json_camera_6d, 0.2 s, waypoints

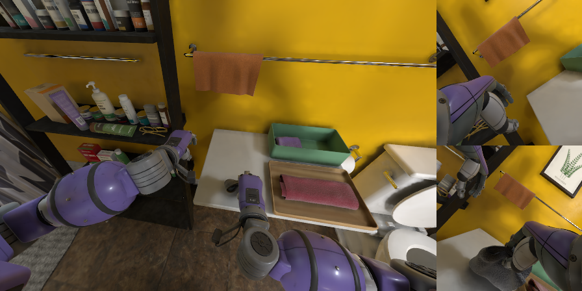R 84 130 489, 7 14 99, 10 -99 13, 6, tips 15 35 124, 25 56 126, 7 57 126, -11 43 56. L -98 13 518, 8 29 95, -14 95 -28, 36, tips 15 -21 124, 23 -73 126, 6 -73 125, -10 -40 66. Base. Head 9 45. Camera 534, 0 -71 -70
{"right": {"position": [0.084, 0.130, 0.489], "rotation": [-0.992, -0.090, 0.087, 0.101, -0.986, 0.132], "gripper": 0.006, "thumb": [0.015, 0.035, 0.124], "index": [0.025, 0.056, 0.126], "middle": [0.007, 0.057, 0.126], "ring": [-0.011, 0.043, 0.056]}, "left": {"position": [-0.098, 0.013, 0.518], "rotation": [0.987, 0.113, -0.114, -0.141, 0.951, -0.275], "gripper": 0.036, "thumb": [0.015, -0.021, 0.124], "index": [0.023, -0.073, 0.126], "middle": [0.006, -0.073, 0.125], "ring": [-0.010, -0.040, 0.066]}, "base": [0.000, 0.000, 0.000], "head": [0.161, 0.779]}

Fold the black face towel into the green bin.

{"right": {"position": [0.086, 0.106, 0.487], "rotation": [-0.998, -0.045, 0.043, 0.052, -0.981, 0.188], "gripper": 0.000, "thumb": [0.017, 0.055, 0.117], "index": [0.021, 0.043, 0.122], "middle": [0.006, 0.046, 0.121], "ring": [-0.011, 0.043, 0.055]}, "left": {"position": [-0.098, 0.013, 0.518], "rotation": [0.987, 0.113, -0.115, -0.141, 0.951, -0.275], "gripper": 0.036, "thumb": [0.015, -0.022, 0.125], "index": [0.023, -0.073, 0.126], "middle": [0.007, -0.072, 0.125], "ring": [-0.010, -0.041, 0.066]}, "base": [0.000, 0.000, 0.000], "head": [0.163, 0.779]}
